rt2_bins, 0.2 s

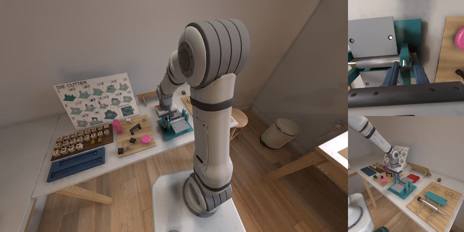R 463 89 90, 0 0 -100, -25 97 0, 31. Base. Camera 1 135 657, 65 -13 -75, -19 -98 0

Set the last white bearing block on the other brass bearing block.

0 129 130 151 128 128 139 183 128 128 128
